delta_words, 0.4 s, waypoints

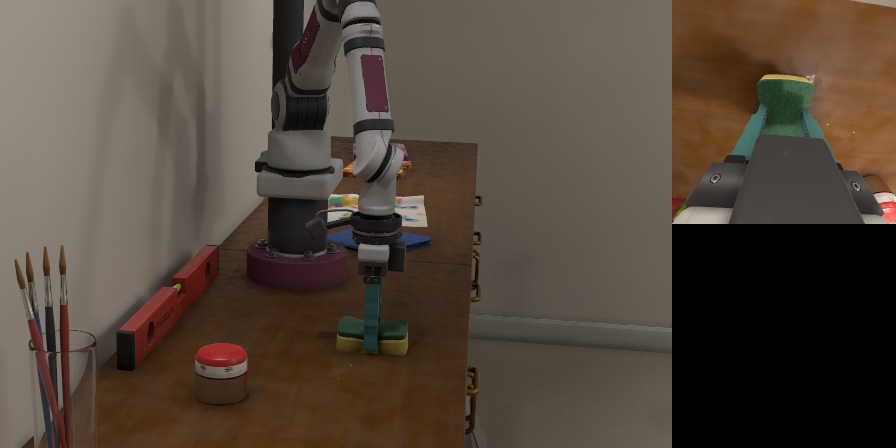R 64 492 1379, 0 100 1, -11 1 -99, 46. Camera 509, 1 24 97, 100 -3 0

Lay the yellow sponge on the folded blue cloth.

R left 10 down 2 near 48 tipaway 0 close 2
